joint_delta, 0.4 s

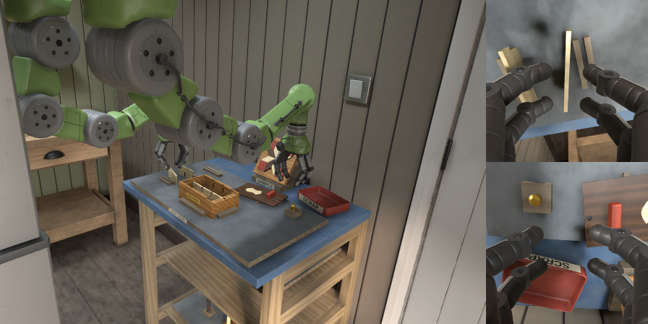R joints -6 44 8 57 126 140 41, 650 -134 919, 0 0 -100, -3 100 0, 41, tips 18 -29 147, 18 29 147, -18 29 147, -18 -29 147. L joints 11 -19 74 53 128 138 98, 482 277 886, 0 0 -100, -95 32 0, 28, tips 18 22 147, 18 -22 146, -18 -22 147, -18 21 146. Torso joints 719. Base. Camera -212 -707 1347, 69 63 -35, 69 -72 5

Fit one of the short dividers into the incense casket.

R500500500499500500500501t500500499i500500500m500500500r500500500 L501500494503505494500501t500500500i500500500m500500500r500501500 B500500500
